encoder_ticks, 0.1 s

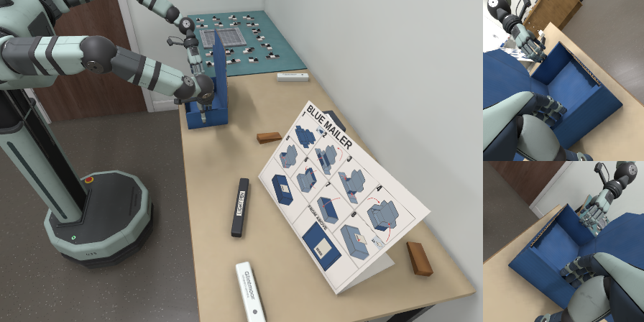R joints 100 13 14 48 -34 -50 -68, 609 -139 868, 1 1 -100, 9 100 1, 61, tips 12 2 104, 17 77 105, 3 75 104, -10 77 102. L joints 107 22 21 67 -15 -40 -81, 591 166 863, 1 0 -100, -24 97 -1, 63, tips 13 -2 104, 18 -77 105, 4 -78 105, -10 -78 102. Torso joints 720. Base. Camera 598 -1027 1511, 12 69 -71, 99 -16 1
3191,2197,2208,2598,1662,1480,1274,61,12,2,104,17,77,105,3,75,104,-10,77,102,3271,2294,2286,2807,1882,1588,1122,63,13,-2,104,18,-77,105,4,-78,105,-10,-78,102,720,0,0,2048

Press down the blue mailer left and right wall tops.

3180,2189,2203,2590,1671,1476,1273,62,12,2,104,17,77,105,4,78,106,-10,77,102,3266,2291,2285,2799,1887,1583,1126,62,13,-2,104,17,-76,105,4,-76,105,-10,-77,102,719,0,0,2048
